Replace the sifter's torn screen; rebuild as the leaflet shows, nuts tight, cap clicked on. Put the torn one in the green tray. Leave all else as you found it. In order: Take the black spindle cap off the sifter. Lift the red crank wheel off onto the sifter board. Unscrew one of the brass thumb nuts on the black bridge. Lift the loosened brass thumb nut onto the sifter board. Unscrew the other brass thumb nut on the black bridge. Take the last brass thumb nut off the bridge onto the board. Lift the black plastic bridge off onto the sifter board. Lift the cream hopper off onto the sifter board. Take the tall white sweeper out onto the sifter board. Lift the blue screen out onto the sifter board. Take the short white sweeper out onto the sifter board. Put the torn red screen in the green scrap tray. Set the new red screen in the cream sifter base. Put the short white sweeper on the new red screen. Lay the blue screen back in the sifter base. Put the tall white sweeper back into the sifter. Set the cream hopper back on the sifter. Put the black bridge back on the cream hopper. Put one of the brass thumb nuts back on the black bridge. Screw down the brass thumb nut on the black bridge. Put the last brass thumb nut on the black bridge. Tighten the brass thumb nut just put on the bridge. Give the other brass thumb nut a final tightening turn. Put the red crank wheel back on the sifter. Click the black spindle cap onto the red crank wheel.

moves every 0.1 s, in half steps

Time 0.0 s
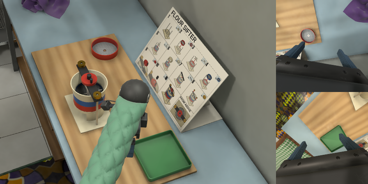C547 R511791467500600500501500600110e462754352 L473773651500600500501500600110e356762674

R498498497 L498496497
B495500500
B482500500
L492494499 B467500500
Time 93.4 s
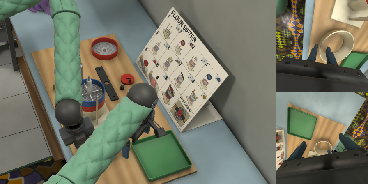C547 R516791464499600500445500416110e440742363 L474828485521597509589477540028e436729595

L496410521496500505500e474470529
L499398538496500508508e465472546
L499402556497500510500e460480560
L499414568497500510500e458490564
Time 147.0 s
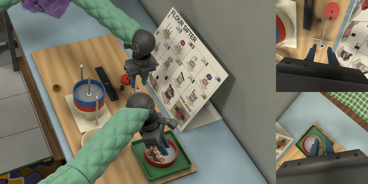C547 R543805469546588491481500402020e443741371 L520816552499600501592500540036e419746628

hold
L498496497
hold
L499512498
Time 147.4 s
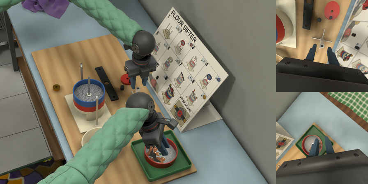C547 R542805469546588491481500402020e443741371 L521816552500600501591500541036e419746628

L499534498
L498546497
L496538498
L496524498
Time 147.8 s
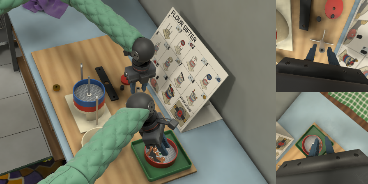C547 R543805469546588491481500402020e443741371 L521825552500600501591500541036e420750628

Le512506486
hold
hold
L497496500500500500464
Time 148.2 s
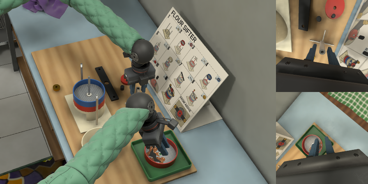C547 R542805469546588491481500402020e443741371 L520826552500600500591500541036e420750628

hold
hold
hold
hold
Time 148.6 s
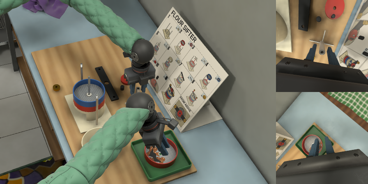C547 R543805469546588491481500402020e443741371 L520826552500600500591500541036e420750628

hold
hold
hold
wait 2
L498468497
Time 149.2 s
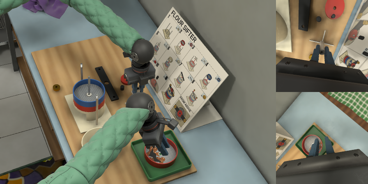C547 R543805469546588491481500402020e443741371 L520826552500600500591500541017e420750628

L495436496
L486410495e501470492
L477396492e496464495
L465392486e493464498
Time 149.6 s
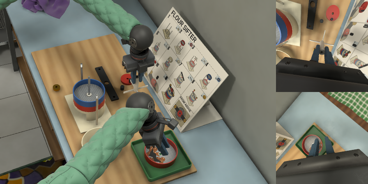C547 R542805469546588491481500402020e443741371 L517806551501600500591499541017e417743629

L454398485e492466499
L442404483e486472505
L434408479e485472506
L424416475e483474508
